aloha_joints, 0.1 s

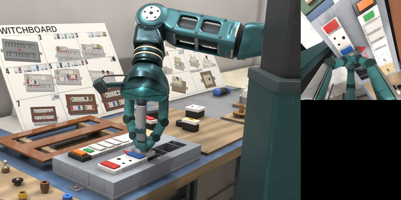R joints -66 -7 105 40 -102 88, 116 252 60, 0 -1 -100, 97 -26 0, 0, tips 0 -8 152, 7 4 153, -6 4 153. Torso joints 808. Base. Camera -674 335 340, 97 -11 -23, -11 -99 4
[-1.158, -0.121, 1.824, 0.700, -1.773, 1.544, 0.00, 0.000, -0.008, 0.152, 0.007, 0.004, 0.153, -0.006, 0.004, 0.153, 0.808, 0.000, 0.000, 0.000]

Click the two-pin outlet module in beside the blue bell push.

[-1.157, -0.116, 1.774, 0.695, -1.740, 1.514, 0.00, 0.000, -0.003, 0.150, 0.001, 0.000, 0.150, 0.000, 0.000, 0.150, 0.808, 0.000, 0.000, 0.000]
